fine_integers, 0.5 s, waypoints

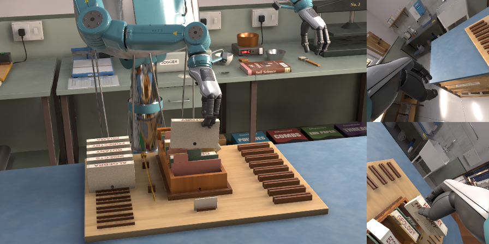R 545 -178 208, -8 -10 -99, 93 -37 -3, 13, tips 19 32 125, 19 61 126, 4 59 124. L 423 401 281, 0 0 -100, -100 0 0, 29, tips 15 -25 124, 21 -69 125, 4 -69 125. Base. Camera 1504 -1012 690, -73 58 -36, 63 78 -3
54503,-17837,20840,25635,17321,-1899,1284,1884,3207,12463,1942,6073,12582,385,5909,12380,42307,40114,28089,-22219,22168,-52,2936,1536,-2472,12422,2139,-6916,12490,441,-6900,12508,0,0,0

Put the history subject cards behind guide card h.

54514,-17886,17562,25223,17832,-2030,0,2248,6950,10637,1971,3423,11352,473,4973,11966,42308,40128,28089,-22219,22166,-52,2935,1542,-2459,12424,2143,-6922,12489,444,-6850,12506,3,6,3
